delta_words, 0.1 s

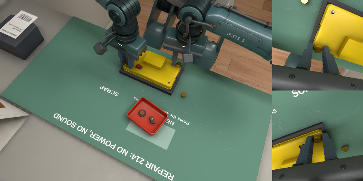R -28 557 408, 0 100 0, -81 0 58, 21. L 137 557 405, 0 100 0, -94 0 35, 21. Base. Camera 617, 0 88 48, 100 0 0

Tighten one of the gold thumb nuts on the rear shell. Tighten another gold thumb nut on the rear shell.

R left 1 near 1 ccw 30 L down 1 ccw 29 B500500500
